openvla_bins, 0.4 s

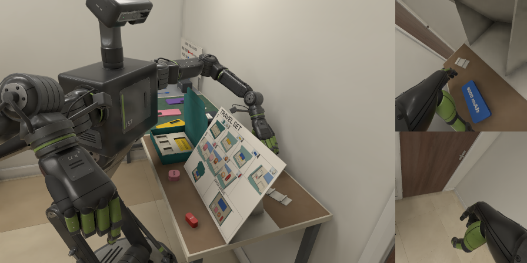R -158 153 440, -7 88 46, 79 33 -52, 30, tips 15 16 124, 15 78 125, 6 44 75, -10 40 66, -21 39 60. L 258 83 1163, 1 87 49, -31 -46 83, 96, tips 15 30 113, 21 -123 113, 4 -124 114, -13 -124 111, -29 -119 90. Base. Camera 680, 6 -88 -47

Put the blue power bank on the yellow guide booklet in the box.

128 128 128 128 128 128 78 128 128 128 128 128 128 128 128 128 128 128 128 128 128 128 128 132 130 128 128 128 255 128 128 128 128 128 128 128 128 128 128 128 128 128 128 128 128 128 128
